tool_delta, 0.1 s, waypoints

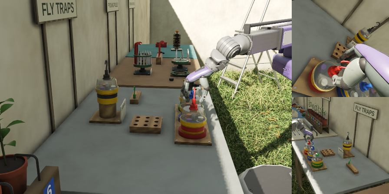R 190 363 1113, 1 100 -1, -97 1 24, 36, tips 15 22 122, 24 73 123, 6 73 123, -8 32 78, -18 32 70. Base. Camera 521, 0 30 95, 100 0 0

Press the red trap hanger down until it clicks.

R500497501500500500520t500488500i500511500m500511500r500499499l501499499 B500499500
